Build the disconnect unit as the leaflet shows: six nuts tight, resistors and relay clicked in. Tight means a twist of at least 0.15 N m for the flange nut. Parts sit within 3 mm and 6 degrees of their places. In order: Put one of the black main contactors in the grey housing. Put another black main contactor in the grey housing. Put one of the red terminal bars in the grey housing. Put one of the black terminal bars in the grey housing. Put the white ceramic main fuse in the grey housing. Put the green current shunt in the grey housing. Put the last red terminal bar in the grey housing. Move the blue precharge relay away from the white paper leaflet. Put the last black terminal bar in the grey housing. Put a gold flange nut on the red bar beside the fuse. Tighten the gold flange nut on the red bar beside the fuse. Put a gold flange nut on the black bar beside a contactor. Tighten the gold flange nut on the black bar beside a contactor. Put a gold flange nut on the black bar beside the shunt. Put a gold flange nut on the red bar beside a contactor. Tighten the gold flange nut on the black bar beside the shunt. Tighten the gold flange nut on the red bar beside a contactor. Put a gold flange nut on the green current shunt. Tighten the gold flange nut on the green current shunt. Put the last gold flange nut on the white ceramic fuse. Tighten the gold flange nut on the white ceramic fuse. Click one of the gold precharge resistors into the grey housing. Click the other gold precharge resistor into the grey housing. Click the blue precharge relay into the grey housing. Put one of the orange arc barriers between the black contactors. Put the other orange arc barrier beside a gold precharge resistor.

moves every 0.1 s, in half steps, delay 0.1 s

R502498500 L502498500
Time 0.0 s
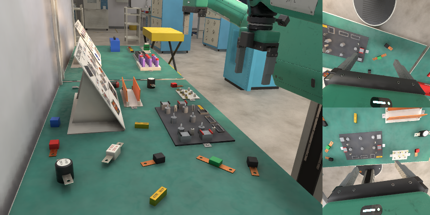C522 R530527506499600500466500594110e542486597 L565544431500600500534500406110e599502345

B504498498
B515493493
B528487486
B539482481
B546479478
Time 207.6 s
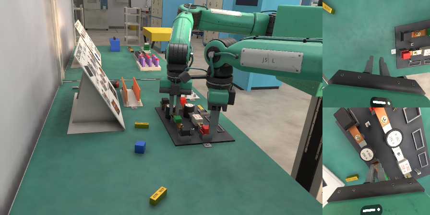C522 R516593474499600500598500478009e532513563 L539580417500600500514500599018e610518356

R503498505500618500500
R503498505502618500500
R503498505502618500500
R503498505500618500500
R503498503500618500500
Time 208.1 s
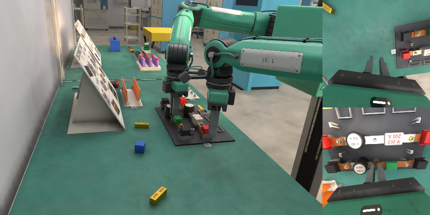C522 R516593474499600500526500403009e532510562 L539580417500600500514500599018e610518356

R503498503500618500500e502488492
R503498503500618500500
R503498503500610498500
R503498503500570498500
hold
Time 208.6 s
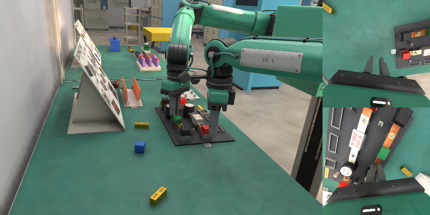C522 R516593474499600499427499431009e532507561 L539580417500600500514500599018e610518356

R503498503500504500500
hold
hold
R501498502500498500510
R501498502500498500509
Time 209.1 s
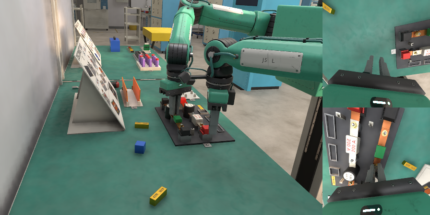C522 R516593474499600500420499440009e532507561 L539580417500600500514500599018e610518356

hold
hold
R501498502500492500500
R501498502500452500500
R501498502500408500500
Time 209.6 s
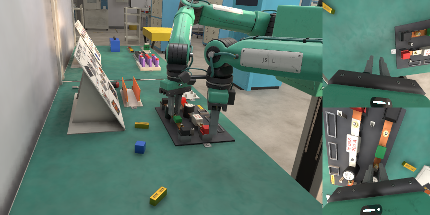C522 R516593474500600500424500435018e532507561 L539580417500600500514500599018e610518356

R501500502500386500500e498514500
R501500502500382500500
R502498500500384500500
R501498502500384500500
R501498502500382500500
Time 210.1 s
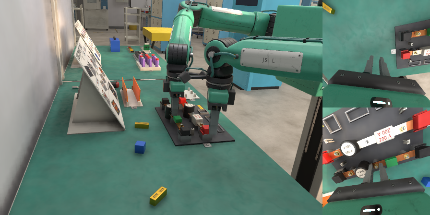C522 R516593474500600500519500402018e532510562 L539580417500600500514500599018e610518356

R501498502500382500500e500508502
R502498500498382500500
R502498500498384500500
R501498502500382500500
R501498502500384500500
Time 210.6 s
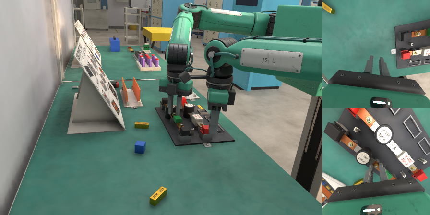C522 R516593474500600500596500471018e532513563 L539580417500600500514500599018e610518356

R501498502500382500500e499508496
R501498502500382500500
R501498502500382500500
R501500502500384500500
R501498502500382500500
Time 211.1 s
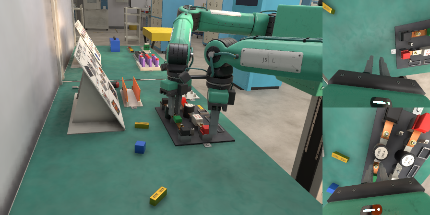C522 R516593474499600500570501572018e532515564 L539580417500600500514500599018e610518356

R501498502500382500500e500506500
R501498502500382500500
R501498502500384500500
R501498502500384500500
R501500502500384500500
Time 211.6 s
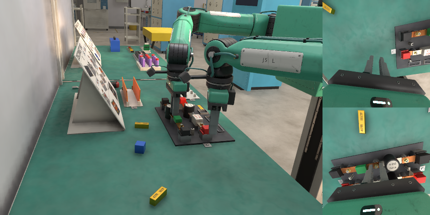C522 R516593474499600499469500595018e531517564 L539580417500600500514500599018e610518356

R501498502500382500500e499502494
R501498502500392500500
R502496500500430500500
R501498502500474500500
hold
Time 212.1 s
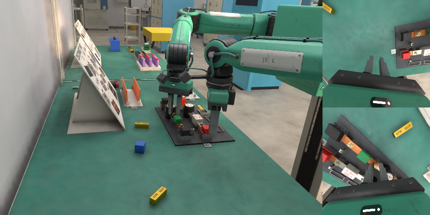C522 R516593474500600499408500539018e531518564 L539580417500600500514500599018e610518356

R501498502
R502498500500500500482
hold
hold
hold
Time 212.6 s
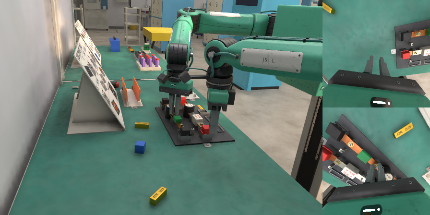C522 R516593474500600500408500539009e531518564 L539580417500600500514500599018e610518356

R501498502500508500500
R501498502500548500500
R501498502500592500500
R501498502500614500500
R501498502500616500500
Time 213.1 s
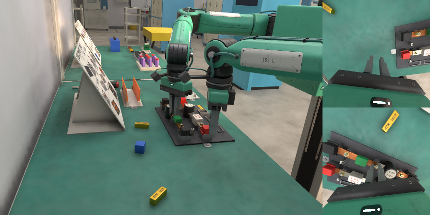C522 R516593474500600500434500575009e531517564 L539580417500600500514500599018e610518356

R501498502500618500500e500496498
R501498502500618500500
R501498502500618502500
R501498502500618502500e501490496
R501498502500616500500
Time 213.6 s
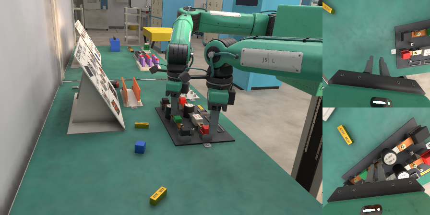C522 R516593474499600500537501593009e531516564 L539580417500600500514500599018e610518356

R501498504500618500500
R501498504500618500500
R501498504500618500500
R501498504500618500500
R501498504500618500500e500490490
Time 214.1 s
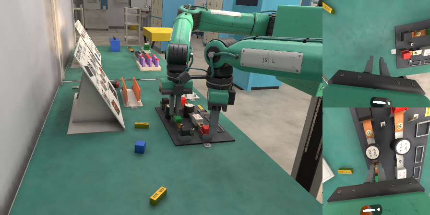C522 R516593474500600500599500511009e532514563 L539580417500600500514500599018e610518356

R501500504500618500500
R501500504502618500500
R501500504502616500500
R501500504500616500500
R503500505500618500500
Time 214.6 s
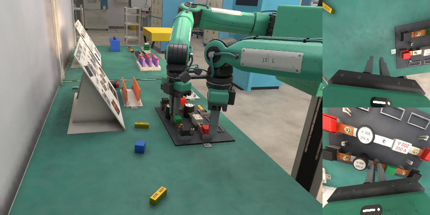C522 R516593474500600500555500417009e532512563 L539580417500600500514500599018e610518356

R503500505500618500500e501488488
R503500503502616500500
R503500503502618500500
R503500503500616500500
R501500502500610500500
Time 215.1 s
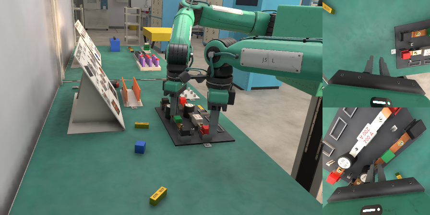C522 R516593474499600500452499413009e532509561 L539580417500600500514500599018e610518356

R501500502500570500500
hold
hold
R501498502500500500500
R501498502500500500510
R501498502500500500509
